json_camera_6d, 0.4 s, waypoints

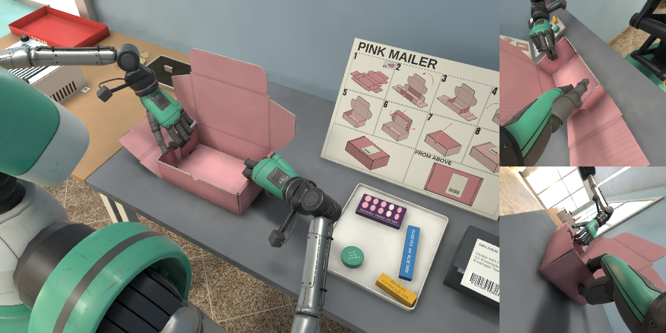R 25 36 984, -12 11 99, -73 -68 -1, 13, tips 13 46 121, 23 73 125, 6 75 126, -10 42 58, -22 41 53. L -221 -69 1078, -14 58 80, -84 -50 22, 0, tips 65 -96 80, 23 -80 105, 5 -84 111, -13 -78 106, -32 -69 91. Base. Camera 783, -5 -69 -72
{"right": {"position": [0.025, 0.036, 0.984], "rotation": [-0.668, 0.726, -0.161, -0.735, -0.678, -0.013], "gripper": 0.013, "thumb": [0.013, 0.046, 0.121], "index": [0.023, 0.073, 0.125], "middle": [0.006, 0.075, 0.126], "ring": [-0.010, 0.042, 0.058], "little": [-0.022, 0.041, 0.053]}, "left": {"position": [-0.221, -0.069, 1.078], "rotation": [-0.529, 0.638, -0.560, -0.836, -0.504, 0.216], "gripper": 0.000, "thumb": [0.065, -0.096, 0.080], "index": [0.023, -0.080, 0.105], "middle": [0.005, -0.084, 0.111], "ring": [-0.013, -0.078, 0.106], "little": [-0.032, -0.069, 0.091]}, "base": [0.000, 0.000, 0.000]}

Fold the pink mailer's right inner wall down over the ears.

{"right": {"position": [0.024, 0.035, 0.986], "rotation": [-0.694, 0.702, -0.163, -0.699, -0.710, -0.085], "gripper": 0.000, "thumb": [0.020, 0.065, 0.113], "index": [0.022, 0.063, 0.123], "middle": [0.005, 0.058, 0.119], "ring": [-0.010, 0.043, 0.056], "little": [-0.022, 0.042, 0.051]}, "left": {"position": [-0.222, -0.064, 1.083], "rotation": [-0.531, 0.629, -0.568, -0.831, -0.517, 0.204], "gripper": 0.000, "thumb": [0.065, -0.096, 0.080], "index": [0.024, -0.084, 0.106], "middle": [0.005, -0.084, 0.111], "ring": [-0.014, -0.081, 0.108], "little": [-0.032, -0.069, 0.091]}, "base": [0.000, 0.000, 0.000]}
